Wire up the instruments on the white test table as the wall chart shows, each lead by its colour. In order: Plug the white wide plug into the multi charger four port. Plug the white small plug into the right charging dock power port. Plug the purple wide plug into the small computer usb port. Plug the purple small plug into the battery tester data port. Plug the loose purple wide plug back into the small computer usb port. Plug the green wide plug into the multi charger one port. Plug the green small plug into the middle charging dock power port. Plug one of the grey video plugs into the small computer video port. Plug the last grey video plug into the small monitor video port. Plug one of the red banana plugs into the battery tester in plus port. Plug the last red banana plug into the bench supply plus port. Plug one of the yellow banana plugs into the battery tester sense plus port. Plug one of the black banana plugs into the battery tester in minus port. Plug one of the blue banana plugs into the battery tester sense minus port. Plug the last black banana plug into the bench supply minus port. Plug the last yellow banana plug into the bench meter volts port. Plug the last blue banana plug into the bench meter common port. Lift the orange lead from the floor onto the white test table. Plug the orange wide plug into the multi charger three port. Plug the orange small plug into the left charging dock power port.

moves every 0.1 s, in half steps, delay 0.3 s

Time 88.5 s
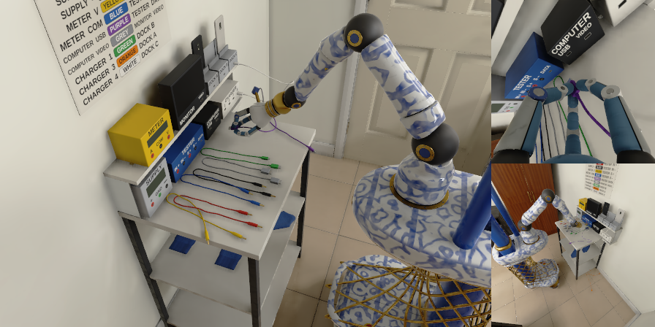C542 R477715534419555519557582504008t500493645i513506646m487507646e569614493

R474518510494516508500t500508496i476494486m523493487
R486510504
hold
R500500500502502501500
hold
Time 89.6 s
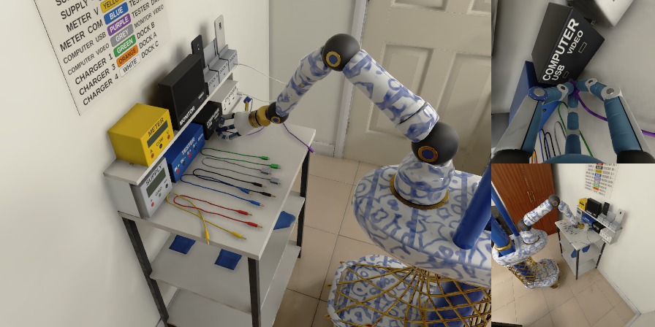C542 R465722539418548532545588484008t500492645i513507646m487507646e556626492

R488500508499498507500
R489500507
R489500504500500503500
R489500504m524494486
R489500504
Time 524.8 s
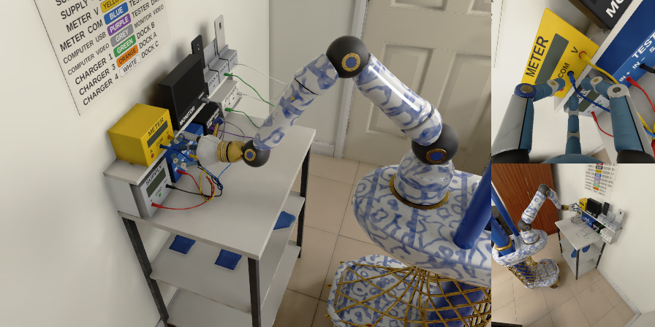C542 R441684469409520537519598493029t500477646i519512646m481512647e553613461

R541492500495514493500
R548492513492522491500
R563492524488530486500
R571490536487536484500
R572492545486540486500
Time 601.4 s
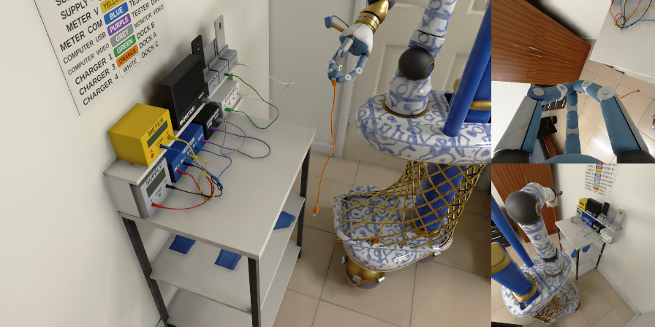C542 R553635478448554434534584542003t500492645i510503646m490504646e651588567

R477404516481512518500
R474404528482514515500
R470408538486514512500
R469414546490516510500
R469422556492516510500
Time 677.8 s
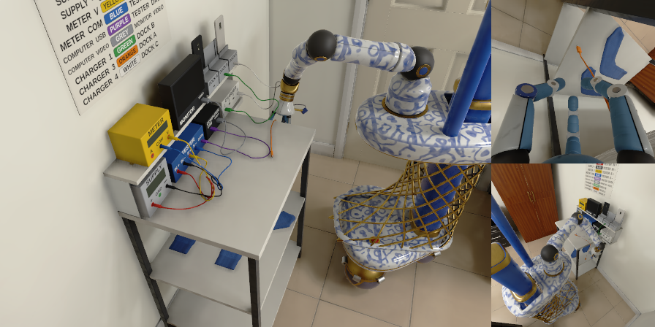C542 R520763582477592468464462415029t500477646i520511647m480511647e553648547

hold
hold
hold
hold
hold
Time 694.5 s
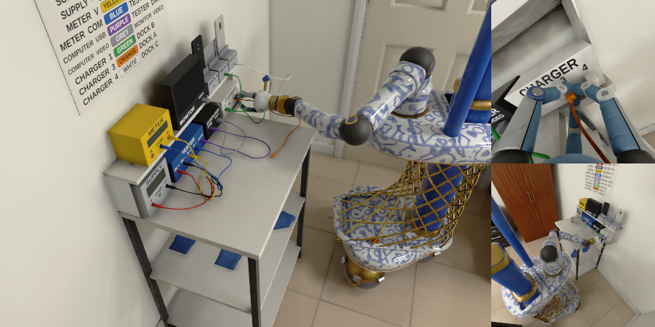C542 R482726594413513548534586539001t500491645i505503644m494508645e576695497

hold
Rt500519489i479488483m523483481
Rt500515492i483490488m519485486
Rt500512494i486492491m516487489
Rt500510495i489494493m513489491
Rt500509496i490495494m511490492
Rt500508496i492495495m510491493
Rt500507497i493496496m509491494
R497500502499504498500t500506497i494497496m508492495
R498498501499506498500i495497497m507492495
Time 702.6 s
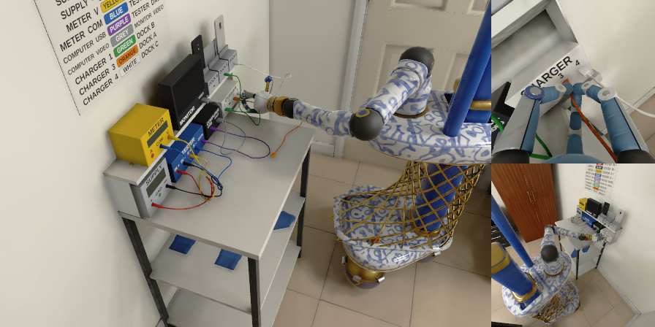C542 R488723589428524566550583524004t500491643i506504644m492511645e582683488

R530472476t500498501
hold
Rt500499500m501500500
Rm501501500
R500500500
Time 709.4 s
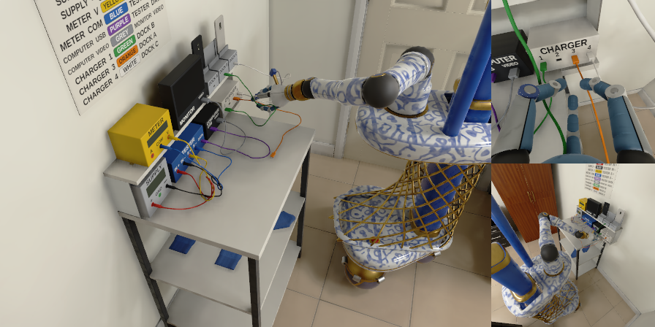C542 R502717577424546545565553555025t500480647i518511647m482510647e585653486

R520484491e526500489
Re511502495
hold
hold
R498500497492504503500
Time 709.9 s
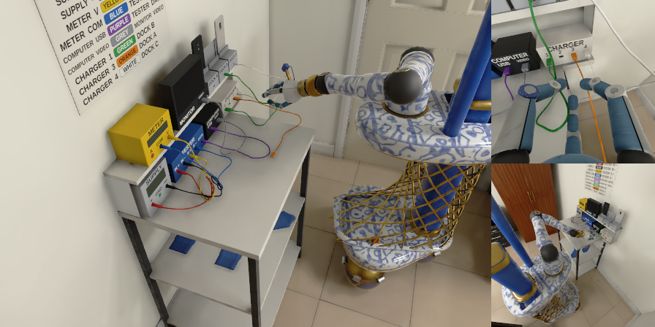C542 R511710572424546545565552555025t500480647i518511647m482510647e598647481

R497500495483508507500
R491500491467516516500
R489500488455522522500
R490500485444528525500
R488500484440532525500
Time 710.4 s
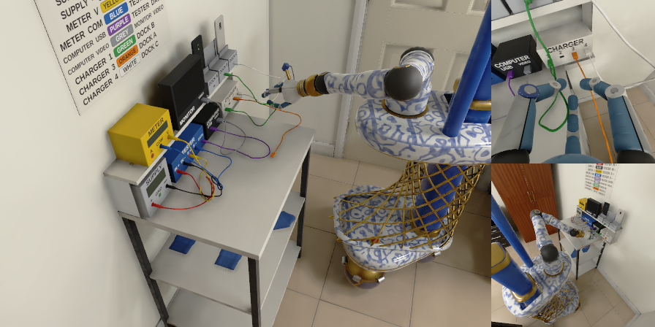C542 R511710571424547545565557550025t500480647i518511647m482510647e598644482

R487500482437534525500
R487500482437534525500
R490500483437536522500
R491500480438536519500
R491500480438538519500
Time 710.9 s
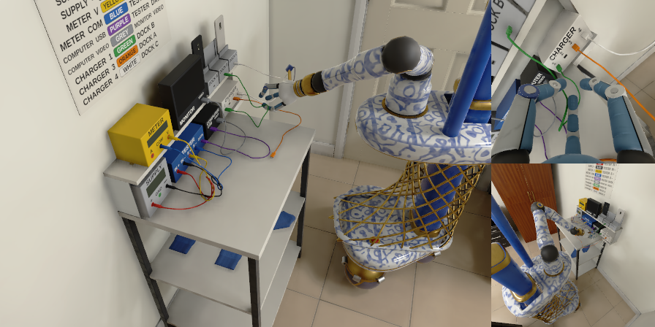C542 R508710567424552540556583498025t500480647i518511647m482510647e596629491

R489500481439540518500
R491500480440542515500
R492500479439542514500
R493498480439544514500
R493498480439546511500
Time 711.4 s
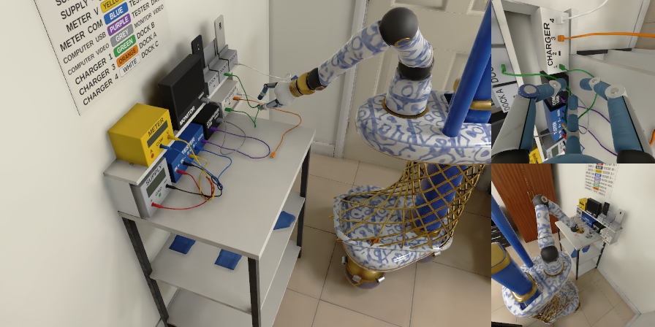C542 R505711560427559535524569432025t500480647i518511647m482510647e594615503

R495498479443546509500
R495498479443546509500
R497498478443546506500
R499498478442548504500
R499500478443550503500
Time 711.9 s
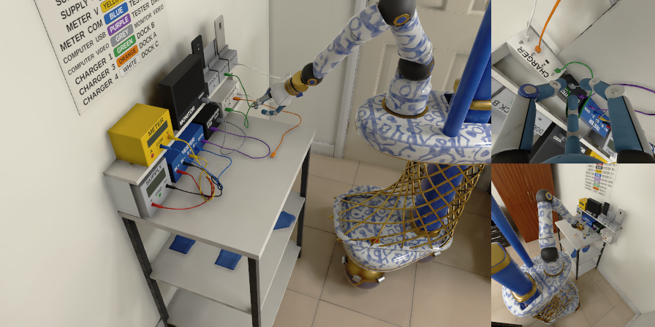C542 R504711555434569529483524404025t500480647i518511647m482510647e594606515

R501500477444550500500
R501500477444550500500
R503500476444550500500
R502500474444552498500
R503500473445552495500e495496511
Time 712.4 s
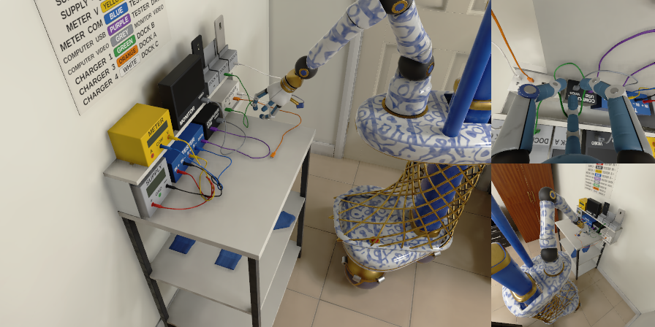C542 R504711548443580518442476422025t500480647i518511647m482510647e594602524

R503500476446552496500e497498510
R503500476446552496500e496498512
R504498475447552494500e496498512
R503496473447552491500
R504496475449554490500
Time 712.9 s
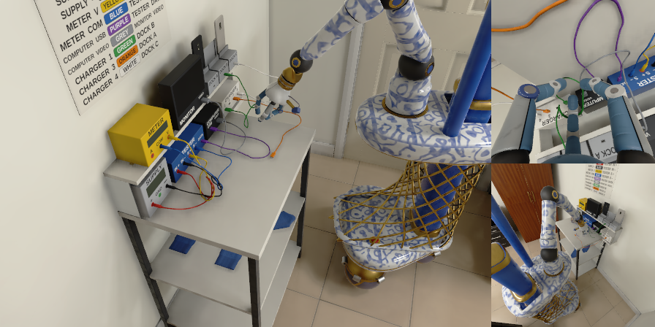C542 R505711542450586504417453471025t500480647i517511647m482510647e594600528

R504496475449554490500
R505496477449554487500
R508496477450554484500
R507496475453554482500
R509496474455552481500
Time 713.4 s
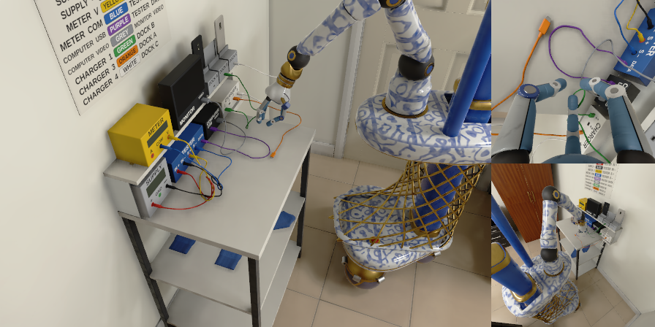C542 R506710534455588486415462535025t500480647i517511647m482510647e593600530

R510496476458550478500
R511496478461548476500
R510496476464544474500
R510496476469540473500
R511496478473538472500e497508485
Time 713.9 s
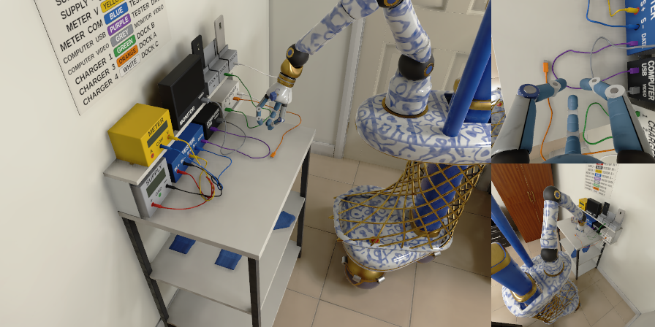C542 R508709527460586469444504583025t500480647i517511647m482510647e592600531

R511496478478536472500
R512496475482532471500
R510496476486530470500
R511496478491530470500
R509496479495528472500
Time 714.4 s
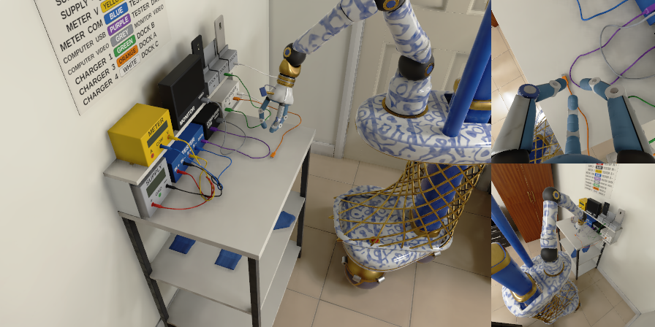C542 R512708520470587460482536592025t500480647i517511647m482510647e591602529

R509496479500524473500
R509498479506522474500
R505498487506514484500
hold
R500500500
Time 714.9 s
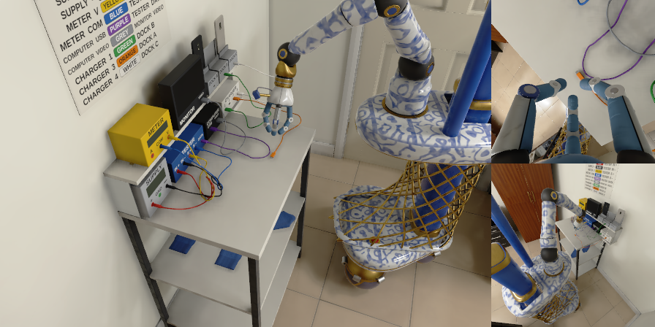C542 R515707514483591462515540590025t500480647i517511647m482510647e591604523

hold
hold
hold
R505498489508508490500
R508498480518514480500
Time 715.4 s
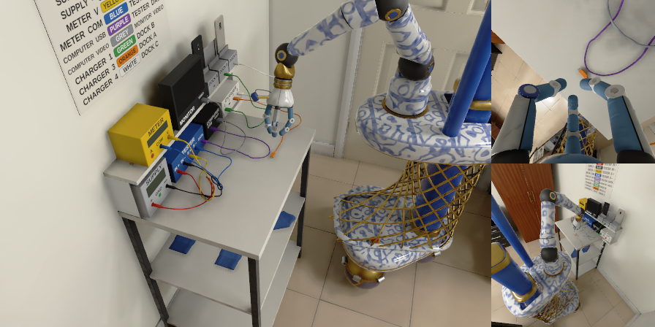C542 R515707513486593465520537591025t500480647i517511647m482510647e591605521

R510498473527516479500
R512498475532516483500
R511498478532514487500
R509500481529510492500
R506500488522506497500
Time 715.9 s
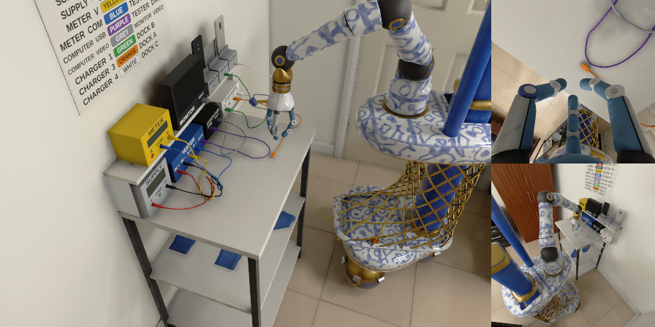C542 R518707510495598479533521592025t500480647i517511647m482510647e592608514

R504500492515504497500
hold
R499500498503500500500
hold
R501500502500500500500
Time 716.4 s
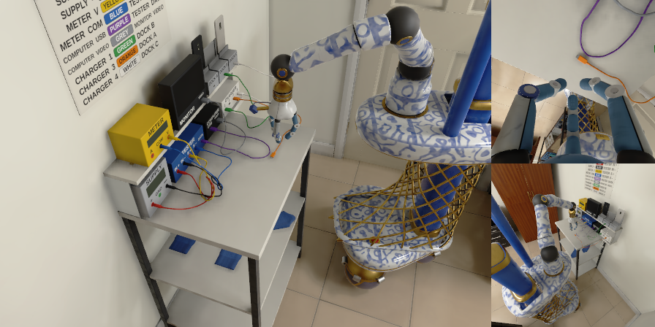C542 R520707507500600500540500592025t500480647i517511647m482510647e595614503

R498502501
R492512503500502500500
R485524506500504500500
R480536509
R478544511500504500500
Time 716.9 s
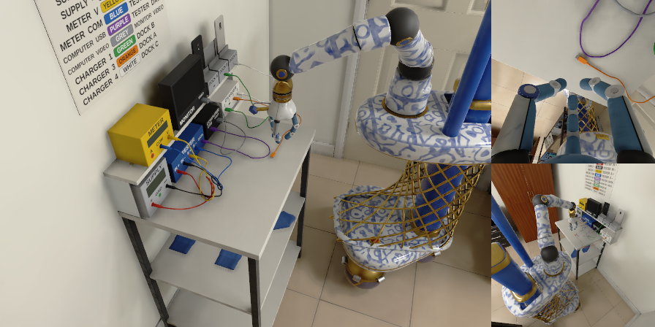C542 R519708507500600500540500592025t500480647i517511647m482510647e595615503

R481548508500504500500e473534490
R485548506500504500500
R491544504
R495536503498502501500
R500526503
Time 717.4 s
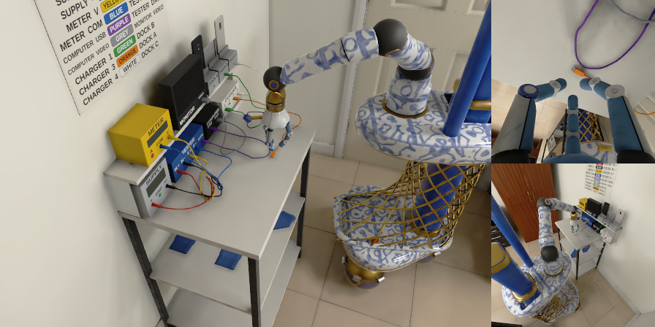C542 R514718509501600500543499590025t500480647i517511647m482510647e588622501

R500516500
hold
hold
hold
R500506500501498502500
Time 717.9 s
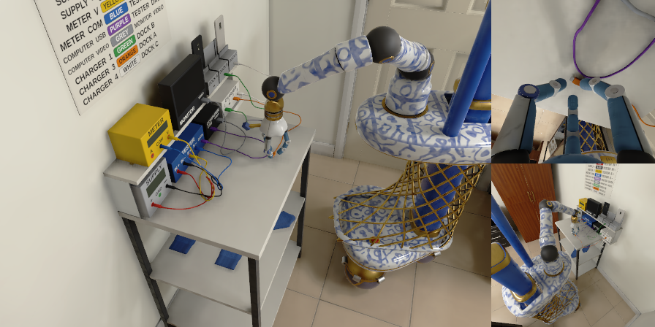C542 R514726509501600500545500590025t500480647i517511647m482510647e585626501

R498512501
R500514500500498500500
R500510500
R503508500
R504506499
R505504497
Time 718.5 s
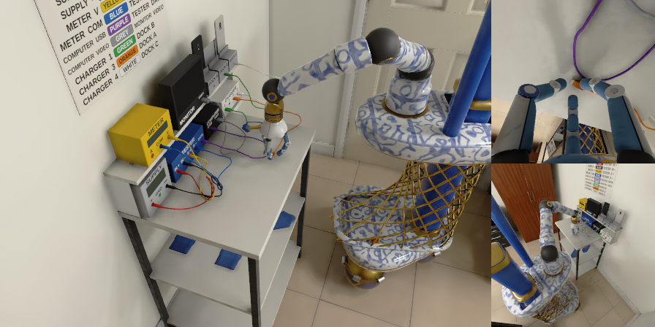C542 R513728509500600500544500590025t500480647i517511647m482510647e584627500

R505502497
R505502497
R503504498
Ri500499499
hold
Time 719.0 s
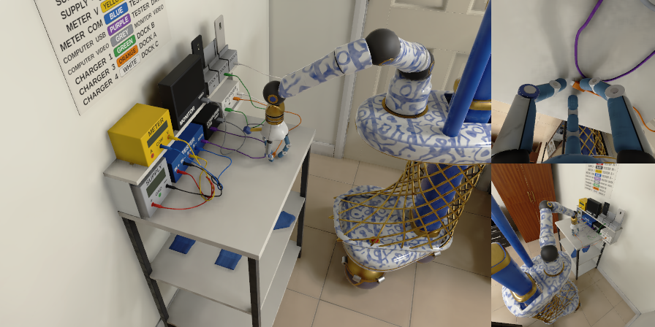C542 R514729509500600500543500590025t500480647i518511647m482510647e585627500

hold
R497500502500492500500
R494502502500486500500
R494502502500488500500
hold
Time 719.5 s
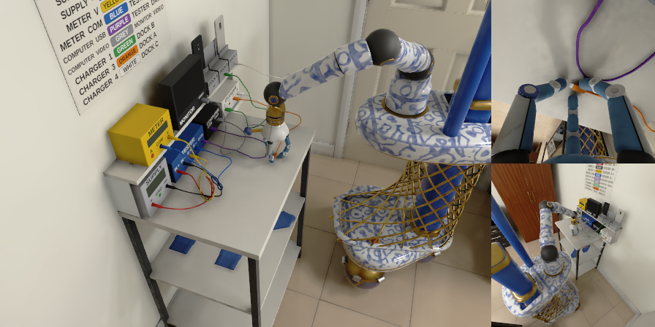C542 R515730508500600500543500590024t500480647i517510646m482510647e585627500

Rm501501500
hold
Rt500503500i498499501m504499500
Rt500506500i496498501m505498500
Ri496498500m505498500
Rt500506500i495497500m505497500
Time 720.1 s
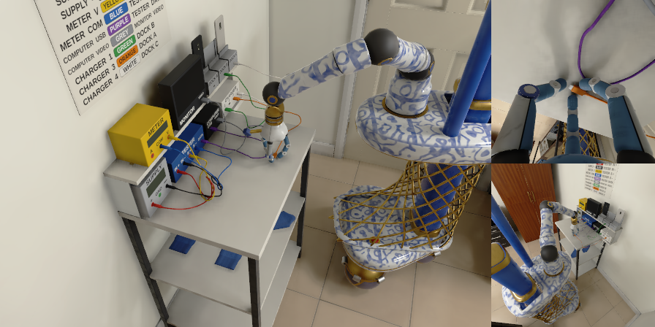C542 R514730509500600500537500593024t500480647i517510646m482510647e584627501

Rt500505500i495497500m505497500
Rt500506500i495497500m505497500
R500502500t500502499i497498498m503499498
R500502500t500504497i493496496m507497496
Rt500504497i492496495m508496495
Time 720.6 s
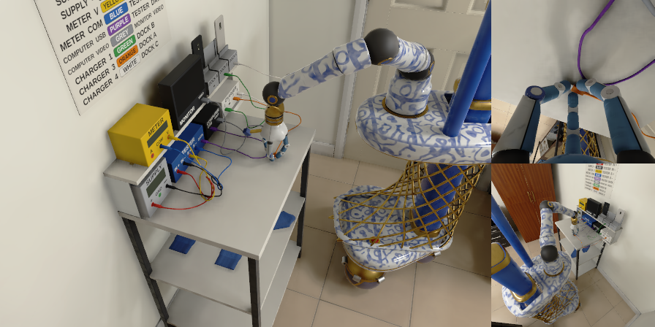C542 R514730509500600500537500593012t500487647i513507647m487507647e584627501

R500500500
hold
R500500500
hold
hold
